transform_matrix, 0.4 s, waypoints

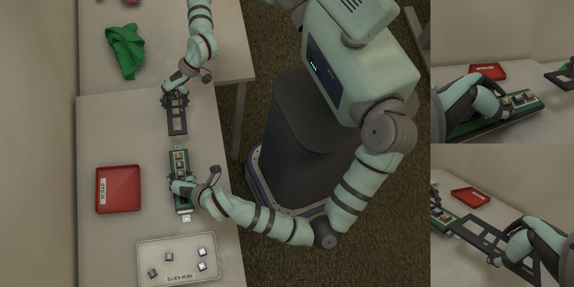R 492 -147 81, 9 37 -92, 97 -25 0, 33, tips 12 9 105, 11 71 105, 5 38 53. L 555 51 48, -19 -72 -67, -97 25 0, 18, tips 12 -18 105, 13 -60 105, 5 -37 62. Camera 627 492 1239, -15 -38 -91, -92 39 0
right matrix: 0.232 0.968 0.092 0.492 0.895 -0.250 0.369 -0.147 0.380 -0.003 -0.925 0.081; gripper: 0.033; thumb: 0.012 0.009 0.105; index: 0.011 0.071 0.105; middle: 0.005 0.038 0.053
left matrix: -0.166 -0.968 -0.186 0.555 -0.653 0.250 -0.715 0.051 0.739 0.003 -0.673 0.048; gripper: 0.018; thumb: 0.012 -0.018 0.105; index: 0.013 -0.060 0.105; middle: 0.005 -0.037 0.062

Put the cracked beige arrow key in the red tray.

right matrix: 0.239 0.966 0.098 0.493 0.893 -0.258 0.368 -0.146 0.381 -0.001 -0.925 0.081; gripper: 0.017; thumb: 0.011 0.035 0.100; index: 0.015 0.044 0.101; middle: 0.005 0.038 0.054
left matrix: -0.166 -0.968 -0.187 0.556 -0.653 0.250 -0.715 0.053 0.739 0.003 -0.674 0.047; thumb: 0.012 -0.018 0.104; middle: 0.005 -0.036 0.062
